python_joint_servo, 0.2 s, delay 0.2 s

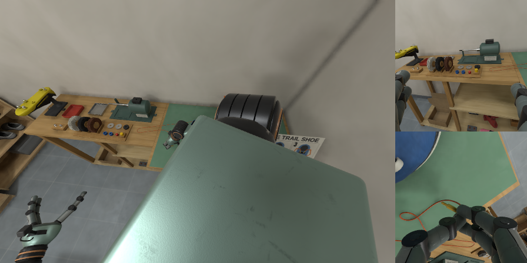R joints -18 23 106 25 -61 -68, 419 -316 903, 42 9 -90, 25 95 21, 0, tips 0 -2 143, 12 3 146, -12 2 145. L joints 5 12 87 86 -53 -1, 589 134 1075, 62 -76 -19, -78 -59 -20, 126, tips 0 75 145, 12 -74 147, -12 -74 147. Torso joints 901. Base. Head -62 57. Camera 85 -62 1649, 25 -48 -84, -89 -46 0
right.servo_j([-0.319, 0.396, 1.857, 0.429, -1.071, -1.179])
right.gripper.move(0.000)
right.move_thumb(0.000, -0.002, 0.143)
right.move_index(0.012, 0.003, 0.146)
right.move_middle(-0.012, 0.002, 0.145)
left.servo_j([0.083, 0.205, 1.518, 1.508, -0.922, -0.022])
left.gripper.move(0.126)
left.move_thumb(0.000, 0.075, 0.145)
left.move_index(0.012, -0.074, 0.147)
left.move_middle(-0.012, -0.074, 0.147)
torso.move(0.901)
base.move(0.000, 0.000, 0.000)
head.move(-1.089, 0.998)

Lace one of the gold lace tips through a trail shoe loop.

right.servo_j([-0.313, 0.387, 1.854, 0.421, -1.079, -1.182])
right.move_thumb(0.000, 0.013, 0.134)
right.move_index(0.012, -0.010, 0.139)
right.move_middle(-0.012, -0.011, 0.139)
left.servo_j([0.090, 0.209, 1.504, 1.517, -0.924, -0.028])
base.move(0.011, 0.014, -0.033)
head.move(-1.087, 0.999)
